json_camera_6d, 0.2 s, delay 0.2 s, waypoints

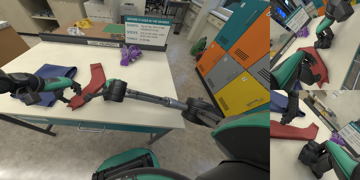R -128 18 512, -11 50 86, -35 -83 44, 27, tips 15 25 125, 21 68 126, 4 68 125, -13 62 122, -28 65 109. L -292 33 428, -5 62 79, -52 65 -55, 36, tips 15 -21 124, 21 -72 125, 4 -73 125, -13 -73 121, -28 -74 109. Base. Head -17 41. Camera 1226, 6 -61 -79
{"right": {"position": [-0.128, 0.018, 0.512], "rotation": [-0.930, 0.252, -0.267, -0.350, -0.826, 0.441], "gripper": 0.027, "thumb": [0.015, 0.025, 0.125], "index": [0.021, 0.068, 0.126], "middle": [0.004, 0.068, 0.125], "ring": [-0.013, 0.062, 0.122], "little": [-0.028, 0.065, 0.109]}, "left": {"position": [-0.292, 0.033, 0.428], "rotation": [0.850, 0.441, -0.289, -0.524, 0.653, -0.547], "gripper": 0.036, "thumb": [0.015, -0.021, 0.124], "index": [0.021, -0.072, 0.125], "middle": [0.004, -0.073, 0.125], "ring": [-0.013, -0.073, 0.121], "little": [-0.028, -0.074, 0.109]}, "base": [0.000, 0.000, 0.000], "head": [-0.300, 0.720]}

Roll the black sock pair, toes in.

{"right": {"position": [-0.127, 0.024, 0.514], "rotation": [-0.930, 0.253, -0.265, -0.352, -0.819, 0.454], "gripper": 0.008, "thumb": [0.015, 0.034, 0.125], "index": [0.021, 0.067, 0.126], "middle": [0.004, 0.065, 0.125], "ring": [-0.013, 0.052, 0.122], "little": [-0.028, 0.056, 0.109]}, "left": {"position": [-0.292, 0.033, 0.429], "rotation": [0.850, 0.441, -0.289, -0.524, 0.652, -0.547], "gripper": 0.035, "thumb": [0.015, -0.021, 0.124], "index": [0.021, -0.072, 0.126], "middle": [0.004, -0.073, 0.125], "ring": [-0.013, -0.073, 0.121], "little": [-0.028, -0.075, 0.109]}, "base": [0.000, 0.000, 0.000], "head": [-0.299, 0.720]}
